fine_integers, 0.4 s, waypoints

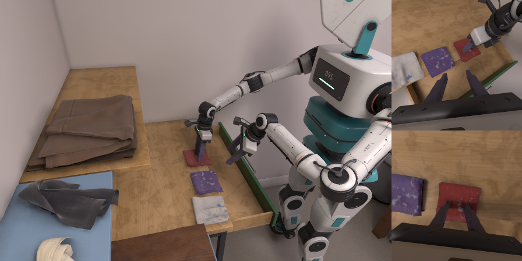R 600 -145 778, 12 2 -99, 14 -99 0, 46. L 483 4 893, 34 -37 -87, -23 -93 30, 59. Base. Camera 736 825 1575, -10 -83 -55, -99 10 3
60004,-14494,77777,-31179,-2236,-1921,4599,48336,364,89320,27296,-2398,5458,5882,0,0,0

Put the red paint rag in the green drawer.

60023,-14563,79530,-31182,-2230,-1906,4599,48475,-1531,88851,26471,-825,4936,6182,8,-2,0
